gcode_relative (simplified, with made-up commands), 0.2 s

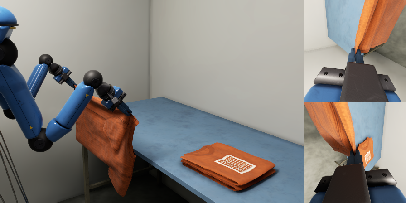R 538 -335 1040, 70 0 -72, 72 0 70, 5. L 539 300 1040, 70 0 -72, -72 0 -70, 5. Base. Camera -108 -1452 1435, 55 79 -26, 82 -57 1

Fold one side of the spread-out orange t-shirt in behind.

T1 G91 G1 X-0.4 Y-0.6 Z-2.3 A0.0 B0.0 C0.0 S4.1
T2 G91 G1 X0.2 Y-0.2 Z-2.2 A0.0 B0.0 C0.0 S6.4
